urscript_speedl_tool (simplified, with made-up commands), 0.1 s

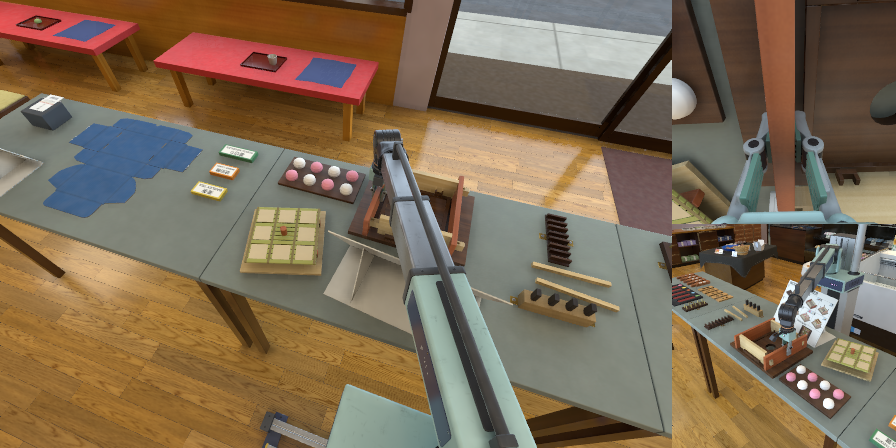R 145 827 757, 0 100 0, 94 0 -35, 15. Base. Camera 886, 0 79 61, 100 0 0

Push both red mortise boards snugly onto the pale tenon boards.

speedl(in_tool([-0.001, 0.006, 0.000, 0.00, 0.00, 0.00]), a=5)
rq_move(255)
set_base([0.000, 0.000, 0.00])
